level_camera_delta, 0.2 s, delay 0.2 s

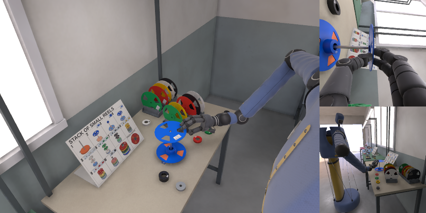R 100 861 996, -95 -7 -32, 7 -100 2, 0, tips 0 -11 175, 15 8 177, -15 8 177. Base. Camera 1040, -3 58 81, 100 4 0

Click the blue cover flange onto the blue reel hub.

R500503500t500514493i500488495m500489495 B500500500
